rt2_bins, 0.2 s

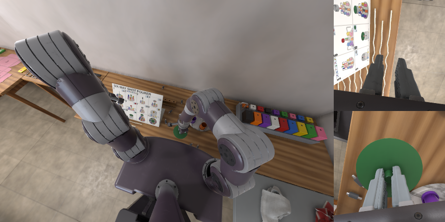R 301 0 118, 0 1 -100, 87 50 1, 14. L 232 416 327, 0 0 -100, -100 8 0, 22. Base. Camera 4 21 918, 47 14 -87, 29 -96 0

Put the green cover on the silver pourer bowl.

0 144 109 154 128 128 128 254 128 128 128 128 128 128 195 128 128 128
